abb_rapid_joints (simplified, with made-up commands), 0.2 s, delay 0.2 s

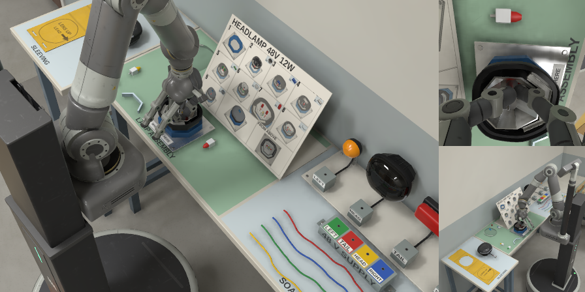R joints 20 15 33 139 -27 32 -155, 402 69 63, 3 0 -100, -100 7 -3, 0, tips 0 -6 166, 30 123 158, 0 12 179, -30 123 158. Torso joints 733. Camera -305 -864 1322, 43 47 -77, 75 -66 1
MoveAbsJ [19.7,15.0,33.2,139.2,-26.6,32.4,-155.5], v10, fine, tool0;
g_MoveTo 0.0;
Set_thumb [0.0,-6.3,166.3];
Set_index [30.3,123.0,157.8];
Set_middle [0.0,12.1,178.7];
Set_ring [-30.3,123.3,158.2];
Set_torso [733.2];

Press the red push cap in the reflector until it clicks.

MoveAbsJ [18.5,17.3,32.0,139.4,-28.2,31.5,-153.5], v50, fine, tool0;
Set_thumb [0.0,-5.6,168.9];
Set_index [30.3,121.5,159.4];
Set_middle [0.0,-19.0,161.1];
Set_ring [-30.3,120.2,160.9];
Set_torso [731.6];
